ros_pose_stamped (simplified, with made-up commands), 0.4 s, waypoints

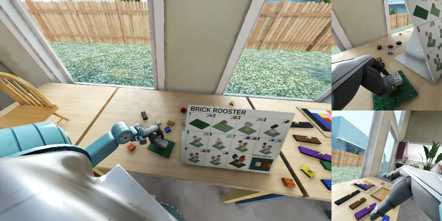R 615 -383 274, 70 2 -71, 52 -69 50, 96, tips 15 -12 123, 21 106 124, 4 106 125. L 374 239 48, 10 -52 -85, -98 -21 1, 15, tips 16 -25 124, 16 -66 125, 7 -45 63. Base. Head 36 46. Camera 156 47 585, 56 41 -72, 59 -81 0
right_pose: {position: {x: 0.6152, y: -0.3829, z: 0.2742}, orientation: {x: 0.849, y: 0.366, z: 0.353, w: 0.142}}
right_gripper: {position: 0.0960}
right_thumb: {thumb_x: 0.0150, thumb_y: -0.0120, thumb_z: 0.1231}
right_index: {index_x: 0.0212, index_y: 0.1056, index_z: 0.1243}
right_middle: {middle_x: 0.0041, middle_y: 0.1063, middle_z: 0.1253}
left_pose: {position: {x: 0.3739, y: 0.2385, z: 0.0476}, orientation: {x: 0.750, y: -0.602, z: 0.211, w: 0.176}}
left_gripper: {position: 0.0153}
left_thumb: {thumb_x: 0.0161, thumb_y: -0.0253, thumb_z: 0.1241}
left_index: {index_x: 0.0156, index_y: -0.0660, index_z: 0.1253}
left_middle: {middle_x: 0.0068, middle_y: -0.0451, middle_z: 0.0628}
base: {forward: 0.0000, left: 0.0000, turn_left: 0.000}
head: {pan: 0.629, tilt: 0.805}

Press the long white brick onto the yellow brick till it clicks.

right_pose: {position: {x: 0.6150, y: -0.3828, z: 0.2743}, orientation: {x: 0.849, y: 0.365, z: 0.354, w: 0.143}}
left_pose: {position: {x: 0.3731, y: 0.2379, z: 0.0413}, orientation: {x: 0.746, y: -0.604, z: 0.212, w: 0.183}}
left_gripper: {position: 0.0003}
left_thumb: {thumb_x: 0.0184, thumb_y: -0.0497, thumb_z: 0.1166}
left_index: {index_x: 0.0187, index_y: -0.0424, index_z: 0.1168}
left_middle: {middle_x: 0.0068, middle_y: -0.0442, middle_z: 0.0627}
base: {forward: 0.0002, left: -0.0003, turn_left: 0.000}
